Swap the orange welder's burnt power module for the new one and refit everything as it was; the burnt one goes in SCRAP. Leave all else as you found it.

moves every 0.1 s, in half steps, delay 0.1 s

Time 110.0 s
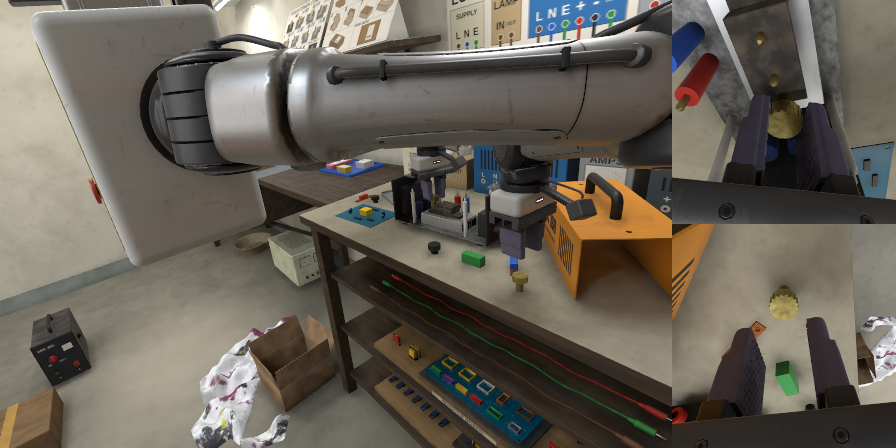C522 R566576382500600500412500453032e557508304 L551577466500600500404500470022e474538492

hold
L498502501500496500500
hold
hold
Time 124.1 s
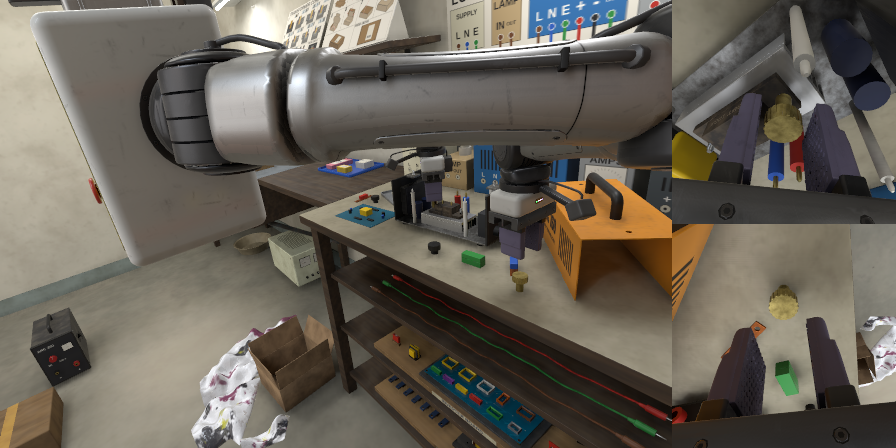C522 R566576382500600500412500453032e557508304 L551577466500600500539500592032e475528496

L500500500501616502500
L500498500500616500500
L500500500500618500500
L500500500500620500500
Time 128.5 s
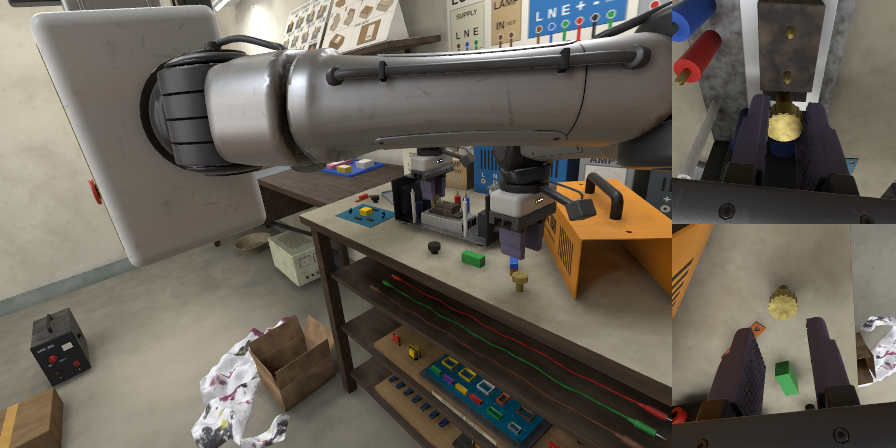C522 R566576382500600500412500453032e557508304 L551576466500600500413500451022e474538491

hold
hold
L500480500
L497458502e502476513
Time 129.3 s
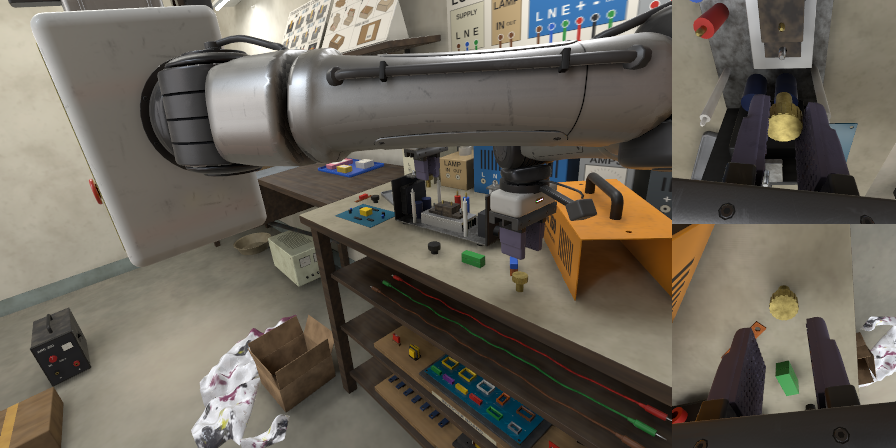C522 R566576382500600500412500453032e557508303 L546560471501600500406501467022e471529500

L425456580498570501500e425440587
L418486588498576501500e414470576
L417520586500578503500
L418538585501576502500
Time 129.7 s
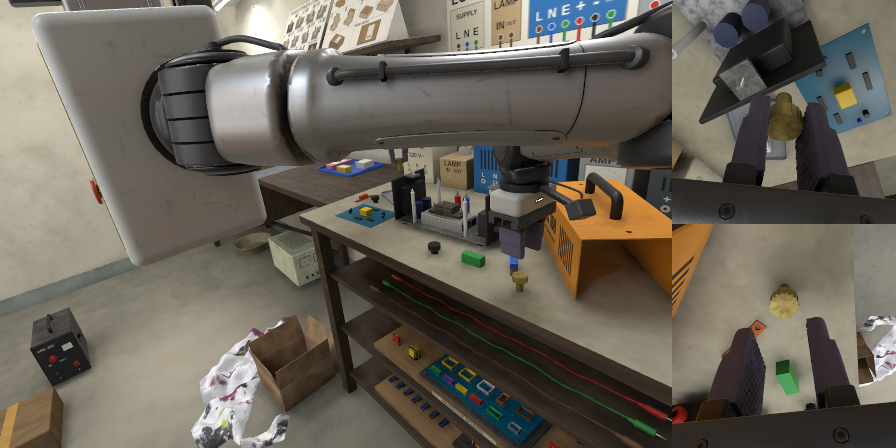C522 R566576382500600500412500453032e557508304 L532554487501600500401501512022e459521513

L420550584501576502500
L423550584500574500500
L422552582500574500500
L422550582500574500500
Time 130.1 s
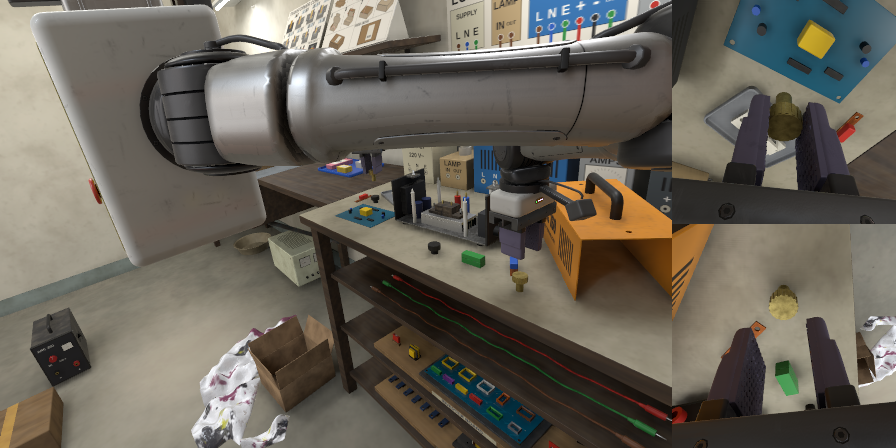C522 R566576382500600500412500453032e557508303 L513566506500600500426500568022e433524525

L422550582500576500500
L422550582500576500500
L425554580501576502500
L432558573501570502500
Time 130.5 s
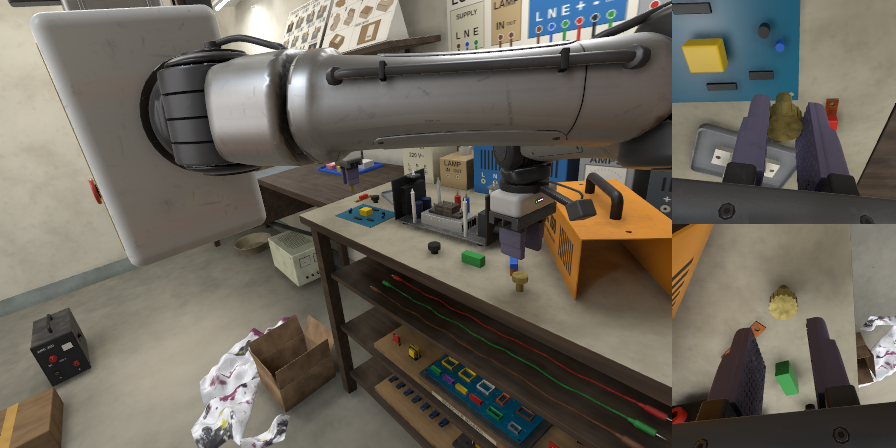C522 R566576382500600500412500453032e557508303 L498576522500600500466500594022e419524528

L456558548500544500500
L479556523500518500500
L496544505
L502528499
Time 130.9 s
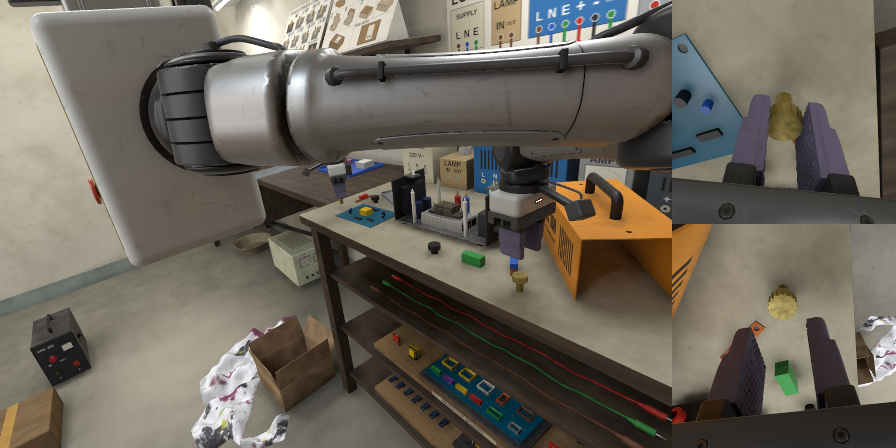C522 R566576382500600500412500453032e557508303 L490588530500600500493500600022e410526528

L500512500
hold
hold
hold
L500500500
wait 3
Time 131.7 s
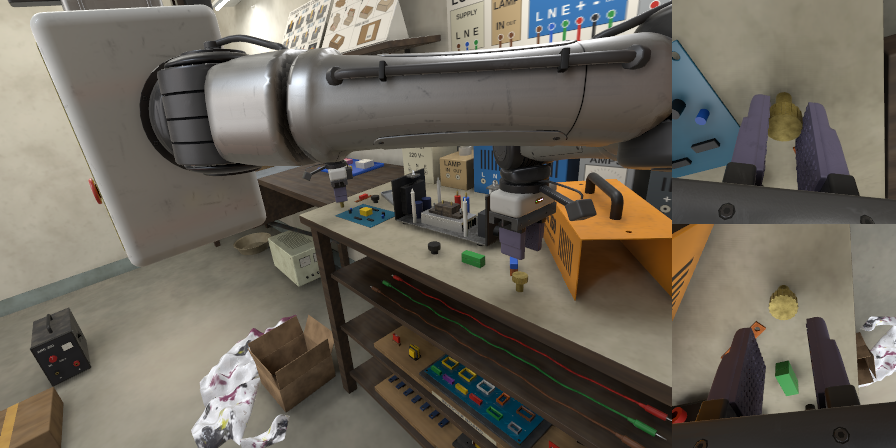C522 R566576382500600500412500453032e557508304 L490590530500600500493500600022e410527527

L500500500500500500510
hold
hold
hold
R500490500 L500494500
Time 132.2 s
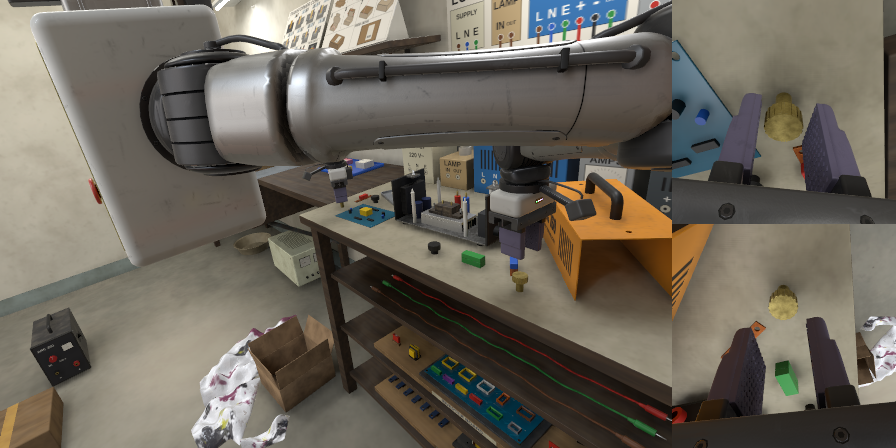C522 R566576382500600500412500453032e557508304 L490590530500600500493500600032e410527527

R500468500 L498478501
R501448502 L501458494
R501442502 L505440479
R500450500 L508430454
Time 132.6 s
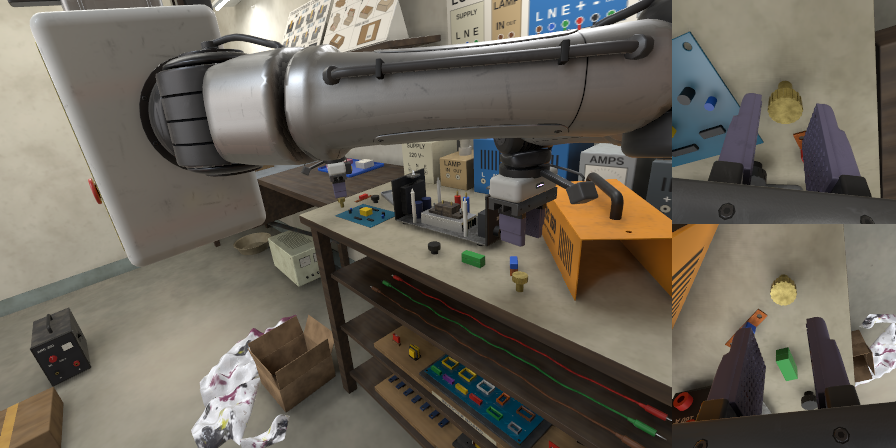C522 R566567382500600500412500453032e557505302 L490582528500600500493500600032e410524528

R499472498 L513432426
L516440404500500500500
L517442395
L517440395e542488499
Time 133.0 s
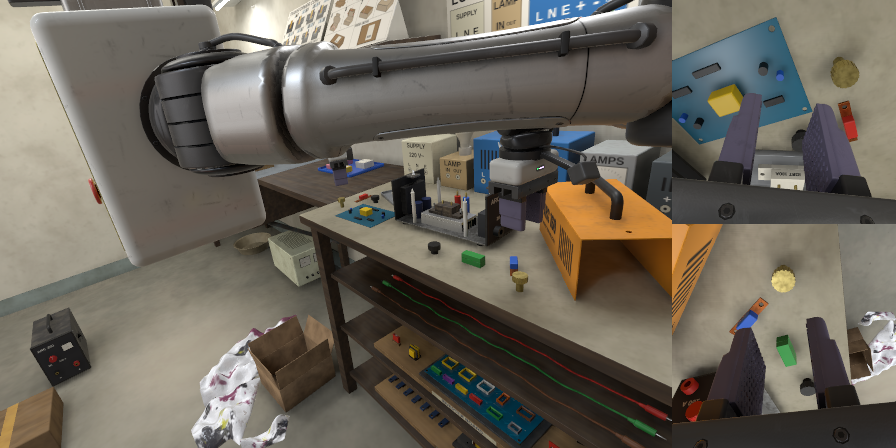C522 R566563382500600500412500453032e557503302 L493568510500600500493500600032e414522528

L519440397
L519440397
L519442397
L519440397
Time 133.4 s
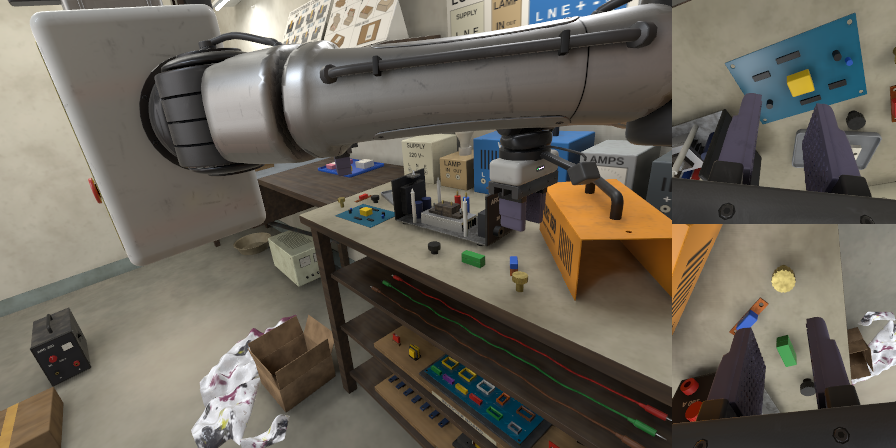C522 R566564382500600500412500453032e557503302 L497555488500600500492500600032e426520527

L517442398e578474485
L515448409e574456486
L512460432e558464485
L507474455e538482487
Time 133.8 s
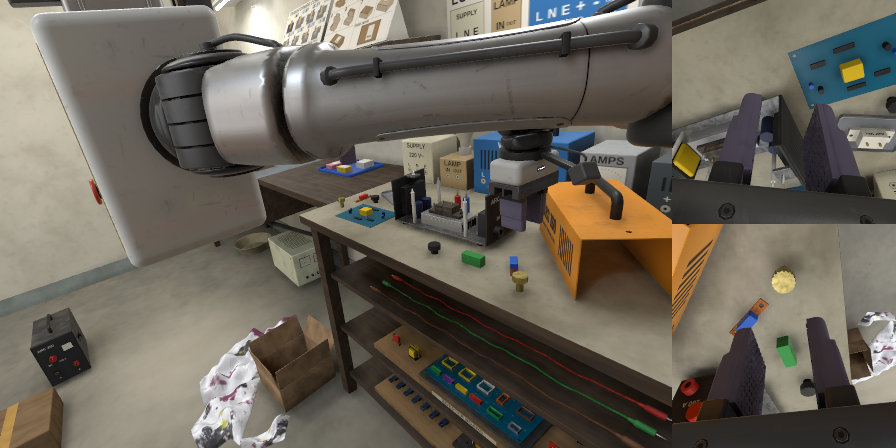C522 R566564382500600500412500453032e557503302 L500545470500600501493499600032e441514524

Le515490497
L499498496
hold
hold
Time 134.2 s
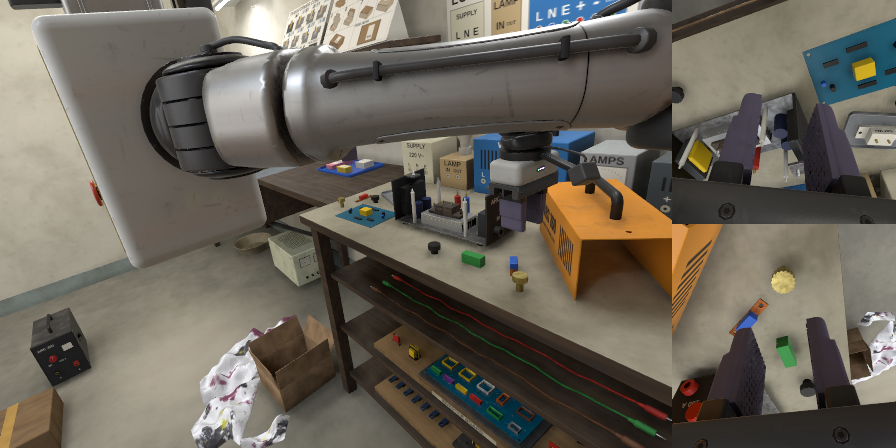C522 R566564382500600500412500453032e557504302 L501543467500600500492500600032e444512523

hold
hold
R500502500 L502502499
hold
R502500499
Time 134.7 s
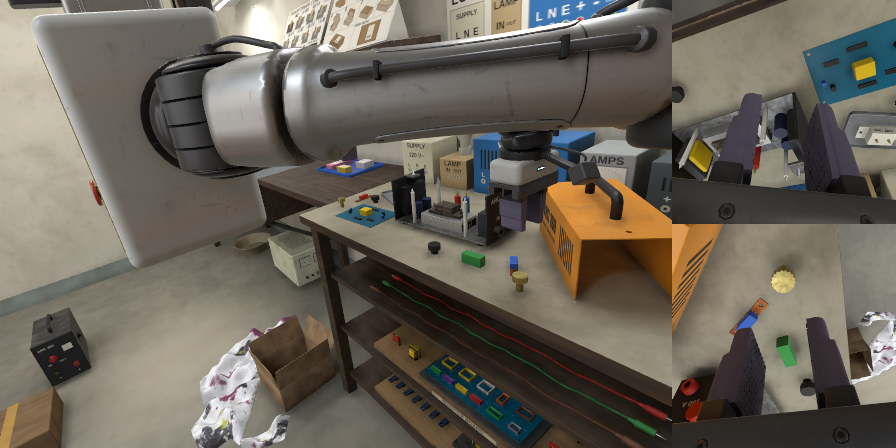C522 R566564382500600500412500453032e557504302 L501543467500600500493500600032e444512523

hold
hold
hold
B500494507
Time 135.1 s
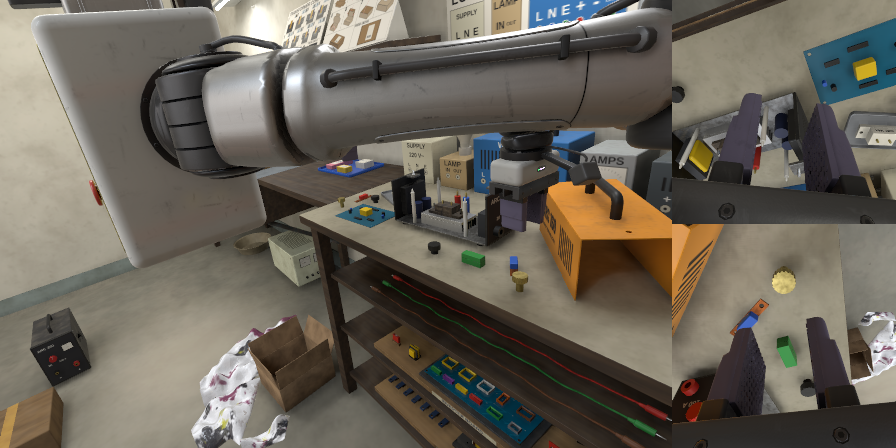C522 R566564382500600500412500453032e557504302 L501543467500600500493500600032e444512523

B500482521
B500467539
B499454553
B497445563
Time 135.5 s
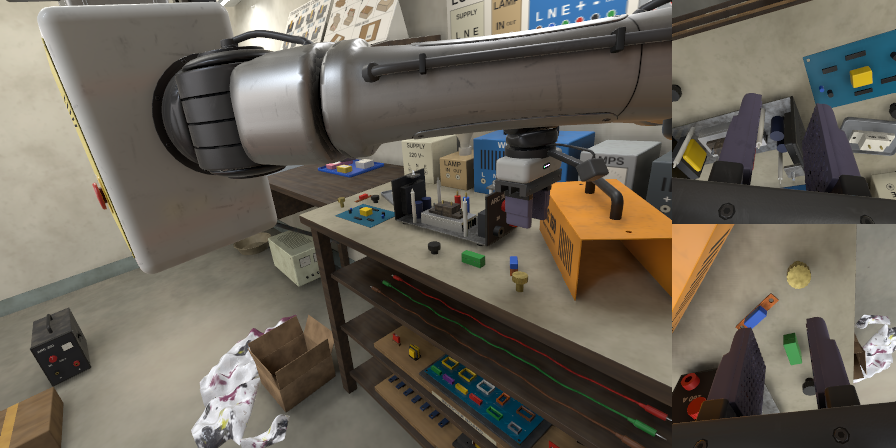C522 R572564386500600500417500444032e571504305 L499543464500600500483500598032e436512514

B494441567
B492443566
B490450560
B490460550
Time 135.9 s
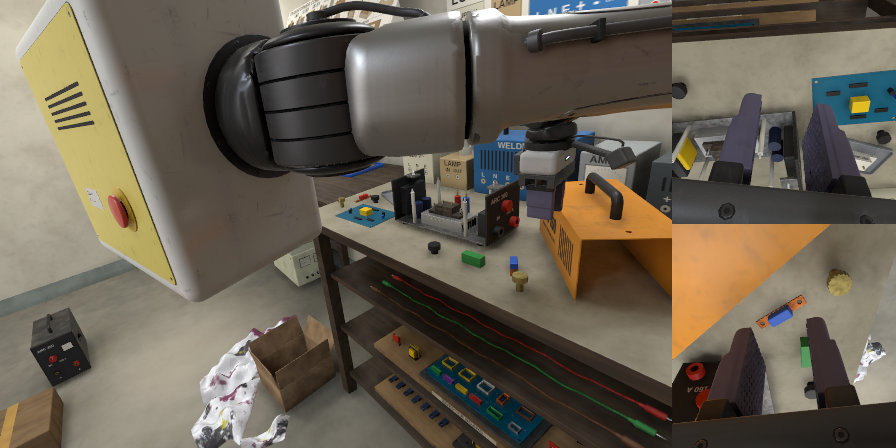C522 R581564390500600500429500429032e594504311 L494543453500600500464500593032e423512491

B492473534
B496487516
hold
hold
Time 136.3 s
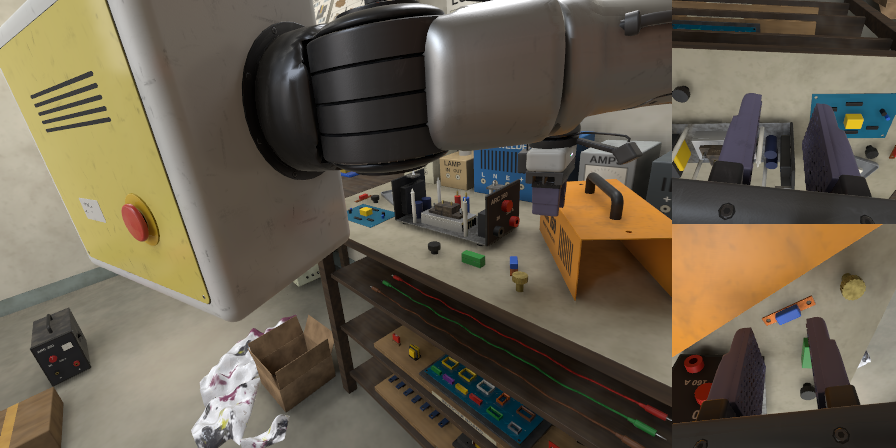C522 R582564392500600500434500425032e601504314 L491543449500600500458500591032e418512482

hold
hold
hold
hold
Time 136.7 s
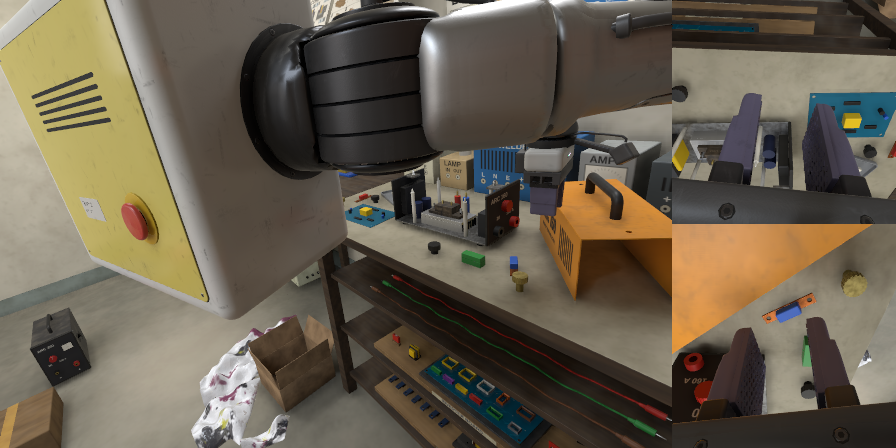C522 R582564392500600500434500425032e601504314 L491543449500600500458500591032e418512482

hold
L500500500
hold
hold
R493498520500502500514
